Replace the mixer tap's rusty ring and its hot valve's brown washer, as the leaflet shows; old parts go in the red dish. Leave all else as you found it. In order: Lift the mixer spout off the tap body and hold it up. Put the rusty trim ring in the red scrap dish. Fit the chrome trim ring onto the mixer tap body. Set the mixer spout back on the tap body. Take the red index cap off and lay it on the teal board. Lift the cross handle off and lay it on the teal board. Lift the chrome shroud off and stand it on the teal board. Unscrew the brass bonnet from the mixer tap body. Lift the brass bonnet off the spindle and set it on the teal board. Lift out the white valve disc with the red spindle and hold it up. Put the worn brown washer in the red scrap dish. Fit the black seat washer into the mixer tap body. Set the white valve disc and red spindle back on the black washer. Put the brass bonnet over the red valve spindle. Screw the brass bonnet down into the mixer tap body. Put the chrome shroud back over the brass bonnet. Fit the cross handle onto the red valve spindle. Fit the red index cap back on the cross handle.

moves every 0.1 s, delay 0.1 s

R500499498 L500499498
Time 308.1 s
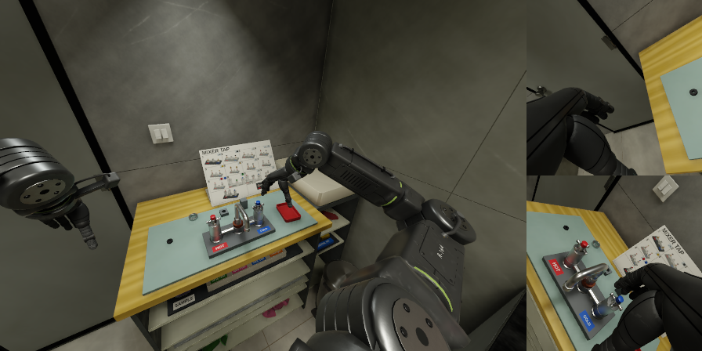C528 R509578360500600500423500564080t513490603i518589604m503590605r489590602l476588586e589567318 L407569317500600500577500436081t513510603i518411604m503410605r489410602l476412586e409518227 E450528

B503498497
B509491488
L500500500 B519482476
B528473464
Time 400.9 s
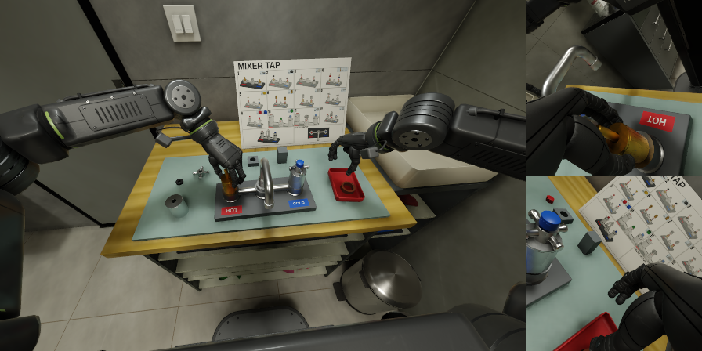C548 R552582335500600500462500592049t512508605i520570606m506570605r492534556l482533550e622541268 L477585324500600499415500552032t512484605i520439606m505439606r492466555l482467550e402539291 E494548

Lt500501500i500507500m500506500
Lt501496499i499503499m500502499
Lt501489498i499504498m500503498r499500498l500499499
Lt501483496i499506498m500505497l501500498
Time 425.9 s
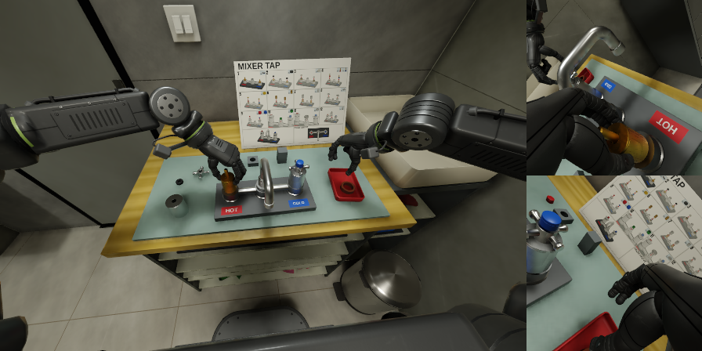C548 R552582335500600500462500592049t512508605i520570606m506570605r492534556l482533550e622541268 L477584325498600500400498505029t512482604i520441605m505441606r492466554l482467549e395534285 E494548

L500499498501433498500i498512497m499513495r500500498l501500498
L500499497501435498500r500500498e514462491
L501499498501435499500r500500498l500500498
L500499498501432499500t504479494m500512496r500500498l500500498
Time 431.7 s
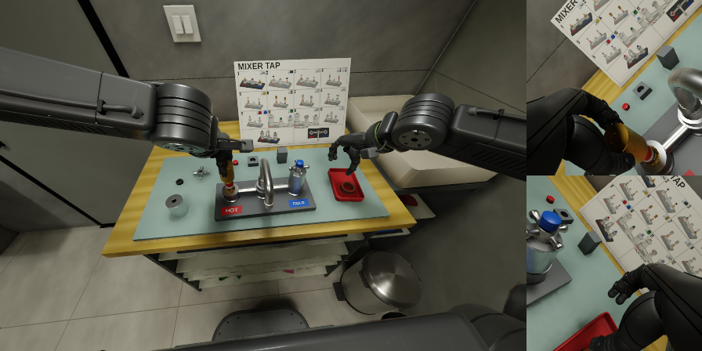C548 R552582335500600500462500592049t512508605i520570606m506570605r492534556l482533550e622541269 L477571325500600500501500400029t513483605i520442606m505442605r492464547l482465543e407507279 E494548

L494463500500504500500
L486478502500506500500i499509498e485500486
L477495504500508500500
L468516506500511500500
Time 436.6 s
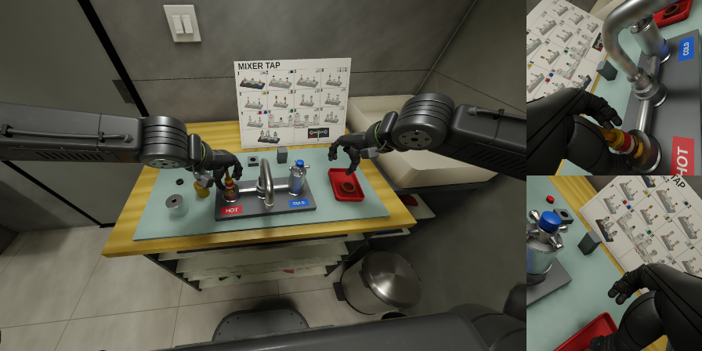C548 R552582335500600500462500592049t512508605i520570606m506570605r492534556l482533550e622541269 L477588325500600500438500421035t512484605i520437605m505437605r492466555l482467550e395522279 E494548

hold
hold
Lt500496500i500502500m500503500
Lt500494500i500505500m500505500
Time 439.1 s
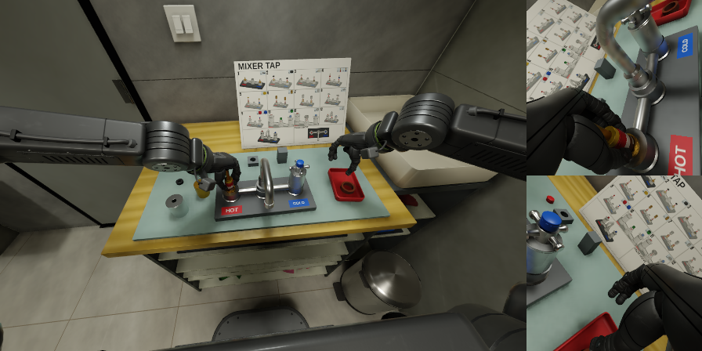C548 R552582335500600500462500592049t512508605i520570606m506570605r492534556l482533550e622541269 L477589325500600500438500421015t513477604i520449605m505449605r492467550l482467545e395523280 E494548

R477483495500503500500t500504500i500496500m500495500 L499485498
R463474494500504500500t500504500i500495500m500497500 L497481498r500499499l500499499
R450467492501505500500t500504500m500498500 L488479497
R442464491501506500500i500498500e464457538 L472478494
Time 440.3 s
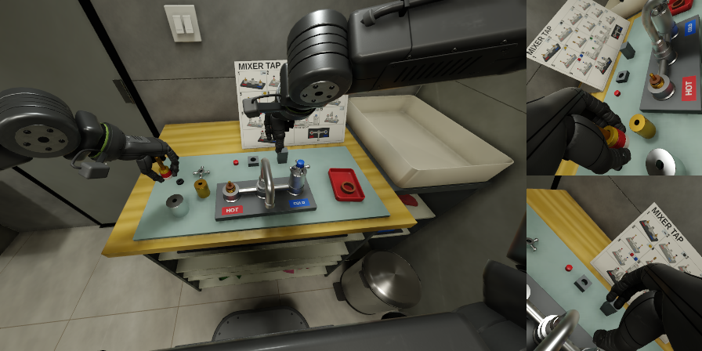C548 R504558328500600500478500597034t513516605i520563605m506562605r492534556l483533550e586505291 L441574318500600501438501421015t511476604i520449605m505449605r492465547l482465543e375532249 E494548

R437517490501506501500e427485512 L431486486
R445534491500506501500e432499515 L431487486
R458548493500506501500 L432487486
R471558495500506501500e452521522 L432488486
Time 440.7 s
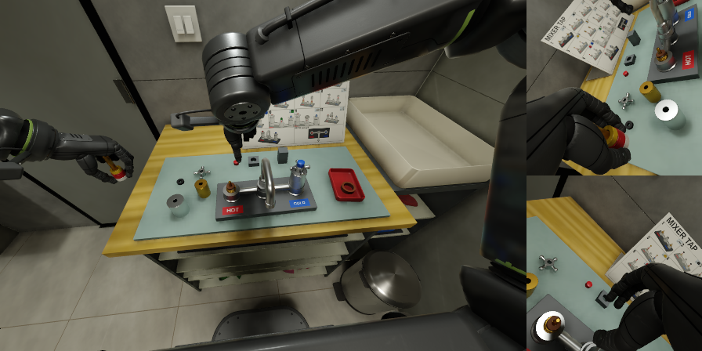C548 R484564326500600500485500599034t513516605i520563605m506563605r492533556l483533550e563497294 L419569314501600501438501421015t511476604i520449605m505448606r492464547l482465543e371544234 E494548

R483554496500505501500e465524521 L439489487
R492540497 L451491489
R498524498 L463493492
R501515498501501500500 L470494493
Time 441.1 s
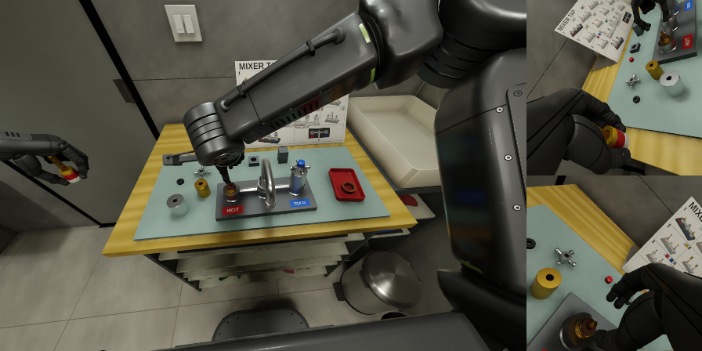C548 R477580325500600500491500600034t513516605i520563605m506563605r492533556l483533550e550503300 L400566310501600501438501422015t511476604i520449605m505448606r492464547l482465543e370551227 E494548

R501511498 L473495494
R501509499500501500500e495504503 L474496494t502492498i499505498m500505498e500496494
Re496503502 L474497495e501491493
L480497496e501491494
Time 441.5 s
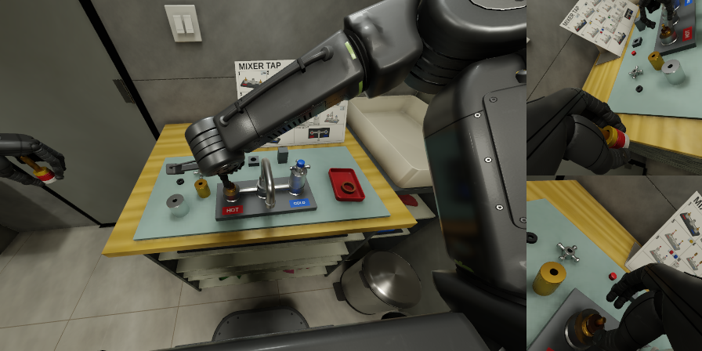C548 R477584325500600500491500600034t513516605i520563605m506563605r492533556l483533550e548505302 L391565309501600500438501421015t512477604i520449605m505449605r492464547l482465543e370552225 E494548

L488498497t501491498e500494497
L495498498e500498500
Le500499500
Lt501489497i499506498
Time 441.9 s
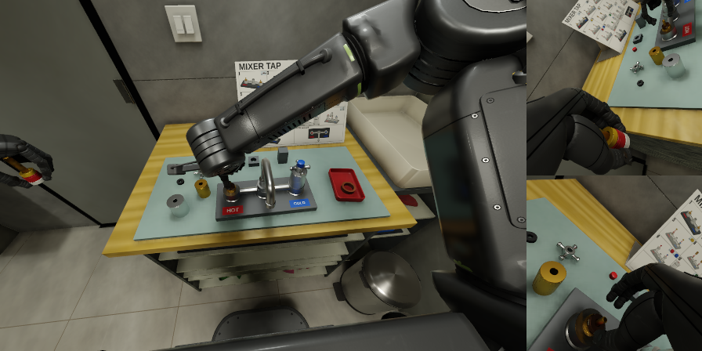C548 R477584325500600500492500600034t513516605i520563605m506563605r492533556l483533550e547506302 L387565308500600500438500421015t512477604i520449605m505449605r492464547l482465543e370550223 E494548

Lt501487497m500505498
Lt501486496i499507498m500506497
hold
R502500499 L502498499
R503500499 L503498499
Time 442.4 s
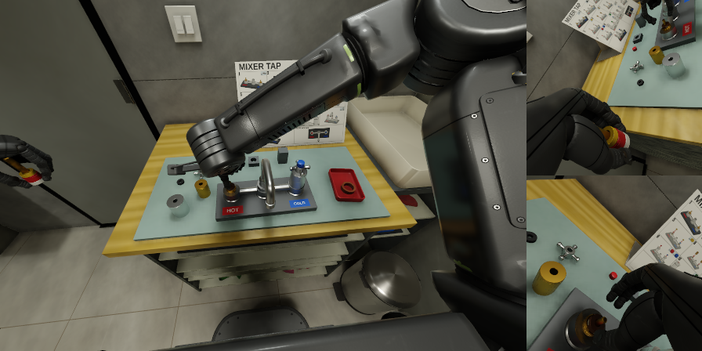C548 R477585325500600500492500600034t513516605i520563605m506563605r492533556l483533550e547506302 L386565308500600500438500421015t512477604i520449605m505449605r492464547l482465543e370550223 E494548

hold
hold
R502499499
hold
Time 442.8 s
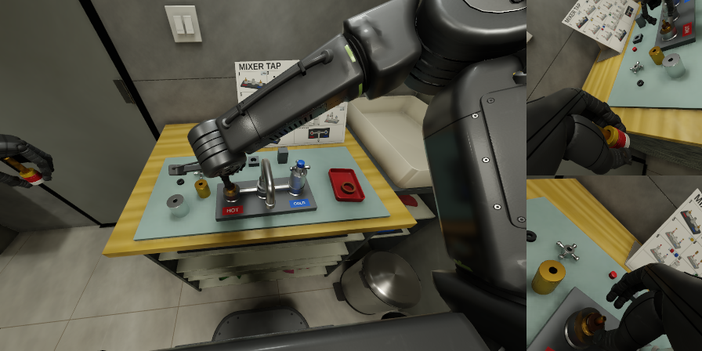C548 R478585325500600500492500600034t513516605i520563605m506563605r492533556l483533550e548506302 L387565308500600500438500421015t512477604i520449605m505449605r492464547l482465543e370550223 E494548

hold
R501508499
R501516499
R501520499
R501517499
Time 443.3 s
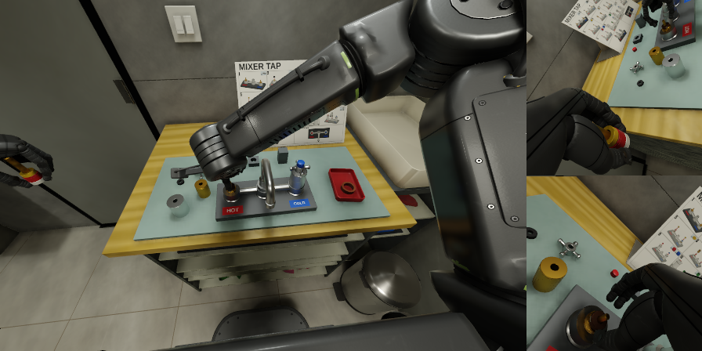C548 R478588325500600500492500600034t513516605i520563605m506563605r492533556l483533550e547507303 L387565308500600500438500421015t512477604i520449605m505449605r492464547l482465543e370550223 E494548

R502511499
R502505499501500500500
hold
Rt500503500i500498500m500497500
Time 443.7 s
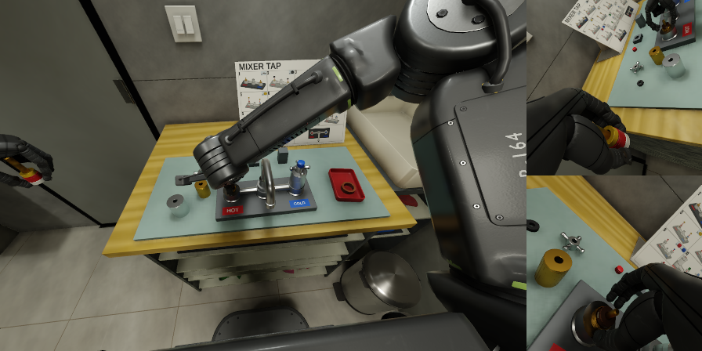C548 R478591325500600500492500600034t513516605i520563605m506563605r492533556l483533550e546509304 L387565308500600500438500421015t512477604i520449605m505449605r492464547l482465543e370550223 E494548

Rt500505500i500496500m500495500
Rt500505500
Rt500505500i500496500m500495500
Rt500505500i500496500m500495500
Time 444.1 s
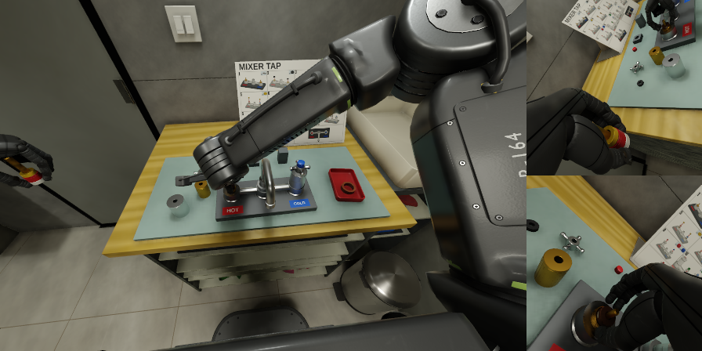C548 R478591325500600501492499600026t513520605i520559605m506558605r492533556l483533550e546509304 L387565308500600500438500421015t512477604i520449605m505449605r492464547l482465543e370550223 E494548

Rt500504500m500495500
Rt500499500i500496500m500495500
Rt500499500i500496501m500495500
Rm500495500
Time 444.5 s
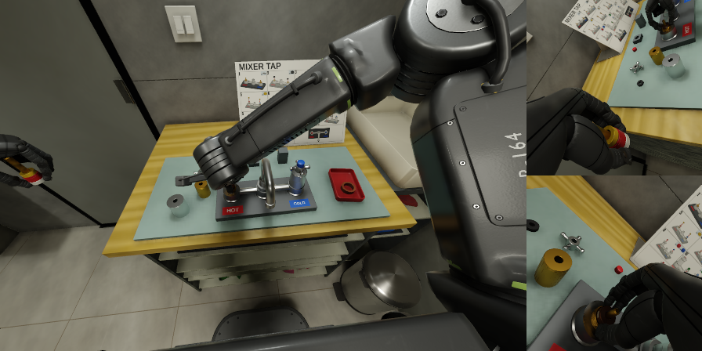C548 R478591325500600501492499600019t513522605i520555605m506553605r492533556l483533550e546509304 L387565308500600500438500421015t512477604i520449605m505449605r492464547l482465543e370550223 E494548

Ri500495500m500501500
Ri500493500
Rt500507499i500496499m499496499 L501499498
Rt501516496i498492497m499491497r500500498l500500498
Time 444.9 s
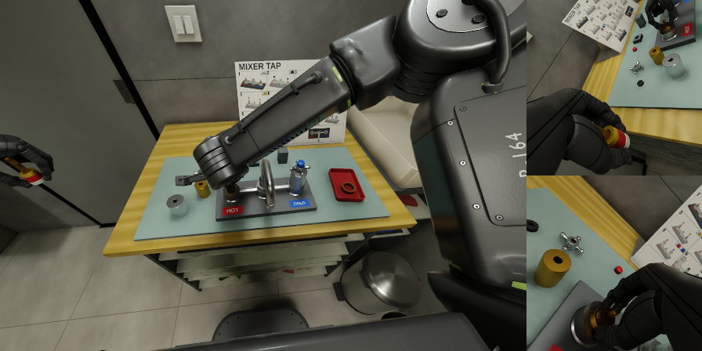C548 R478591325500600501492499600019t513521605i521552607m506553606r492533556l483533550e546509304 L387565308500600500438500421015t512477604i520449605m505449605r492464547l482465543e370550223 E494548

Rt502523492i498489495m499488495
Rt503526490i497486494m500487494r500500497
Rt503519493i498489496m500489495l501500498
Rt504520493r500500498
R500499499t504522492i498487495m499487494r500500498l501500498
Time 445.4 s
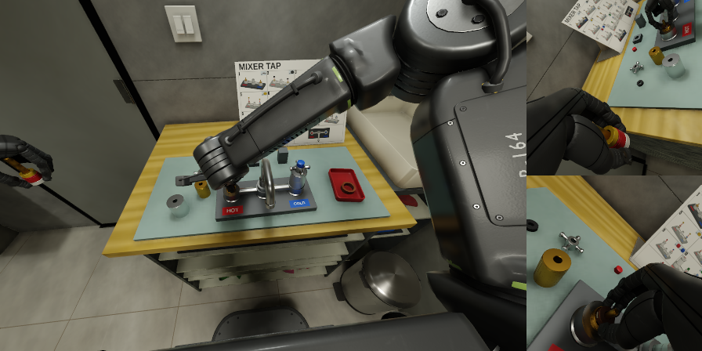C548 R478591325500600501492499600014t512524604i520551606m506551606r492533553l483533547e546509304 L387565308500600500438500421015t512477604i520449605m505449605r492464547l482465543e370550223 E494548

R500498499t504525490i498486494m499486493r500500498l500500498
R500495499t504527489i497485494m499485492r500500498l500500498
R500492499r500500498l500500498
R500489498r500500498
R500486498
